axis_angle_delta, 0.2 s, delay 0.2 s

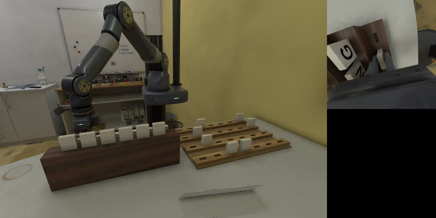R 491 -340 61, 0 0 -100, -100 -9 0, 21. Base. Camera 1018 -149 359, -93 17 -32, 19 98 -3

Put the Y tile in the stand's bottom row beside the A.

position: -0.1 1.4 3.6
base: 0.0 0.0 0.0
